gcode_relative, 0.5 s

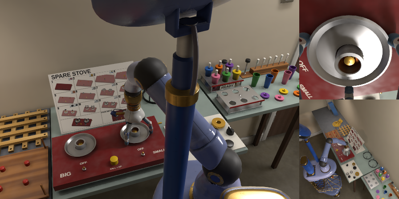R 432 287 71, -1 0 -100, 89 -45 -1, 131, tips 0 -75 147, 64 37 147, -62 36 147. Base. Camera -416 198 948, 78 2 -63, 2 -100 -1

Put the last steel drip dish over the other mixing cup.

G91 G1 X0.8 Y-1.8 Z7.8 A0.0 B0.0 C0.0 S142.1
M100 (thumb) 1.0 -19.5 -2.4
M100 (index) 22.3 14.4 -3.4
M100 (middle) -23.8 12.8 -3.0
